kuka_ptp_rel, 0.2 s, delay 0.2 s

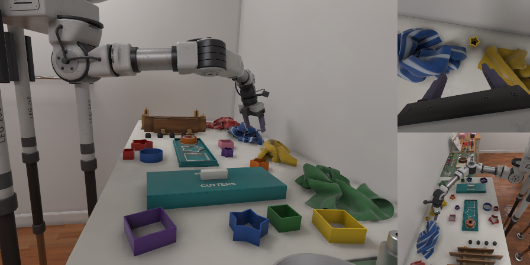R joints -7 95 -100 75 -96 63 38, 740 489 88, 26 28 -93, 73 -68 0, 81. Torso joints 636. Base. Camera 716 -567 272, -22 95 -21, 97 23 4

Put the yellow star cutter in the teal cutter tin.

PTP_REL {A1 -2.65, A2 -1.71, A3 -1.45, A4 -5.28, A5 -3.03, A6 -2.55, A7 3.96}
